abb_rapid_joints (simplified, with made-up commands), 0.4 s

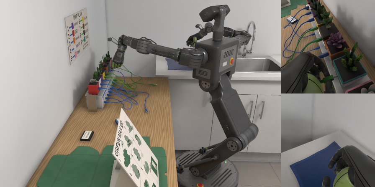R joints 70 86 -52 127 79 -66 68, 433 -299 195, 11 41 -90, 96 -27 0, 9, tips 17 30 106, 18 64 108, 7 44 74, -10 40 66, -21 39 60. L joints 102 30 -110 53 78 -100 160, 625 379 131, 41 10 -91, 65 -73 21, 1, tips 18 -35 106, 19 -57 107, 6 -45 62, -10 -43 56, -22 -42 50. Torso joints 432. Base. Camera -826 1542 764, 64 -64 -41, -71 -71 -1
T_ROB_R: MoveAbsJ [69.7,85.8,-52.2,126.6,78.8,-66.2,67.7], v10, fine, tool0;
T_ROB_R: g_MoveTo 9.5;
T_ROB_R: Set_thumb [17.4,29.6,106.2];
T_ROB_R: Set_index [17.6,64.2,107.8];
T_ROB_R: Set_middle [6.6,43.9,73.9];
T_ROB_R: Set_ring [-9.6,40.5,65.7];
T_ROB_R: Set_little [-21.4,38.7,59.9];
T_ROB_L: MoveAbsJ [101.8,29.5,-109.8,52.6,78.3,-99.9,160.2], v10, fine, tool0;
T_ROB_L: g_MoveTo 1.2;
T_ROB_L: Set_thumb [18.1,-34.9,106.1];
T_ROB_L: Set_index [19.2,-56.7,107.4];
T_ROB_L: Set_middle [6.3,-45.4,62.3];
T_ROB_L: Set_ring [-10.1,-43.3,55.6];
T_ROB_L: Set_little [-22.1,-41.6,50.3];
Set_torso [432.4];
Set_base [0.0,0.0,0.0];

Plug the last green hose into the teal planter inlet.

T_ROB_R: MoveAbsJ [69.7,86.0,-52.2,126.7,78.9,-66.1,67.7], v10, fine, tool0;
T_ROB_R: g_MoveTo 10.0;
T_ROB_R: Set_thumb [17.4,29.5,106.2];
T_ROB_R: Set_index [17.6,64.0,108.2];
T_ROB_R: Set_middle [6.6,43.9,74.1];
T_ROB_R: Set_ring [-9.7,40.5,65.5];
T_ROB_R: Set_little [-21.2,38.6,59.9];
T_ROB_L: MoveAbsJ [102.4,30.9,-109.4,56.9,78.3,-101.0,163.0], v50, fine, tool0;
T_ROB_L: g_MoveTo 0.4;
T_ROB_L: Set_thumb [20.0,-45.6,101.3];
T_ROB_L: Set_index [21.3,-45.7,101.4];
T_ROB_L: Set_middle [6.3,-44.9,62.7];
T_ROB_L: Set_ring [-10.4,-42.6,55.9];
T_ROB_L: Set_little [-21.7,-41.6,50.2];
Set_base [0.1,0.0,0.0];
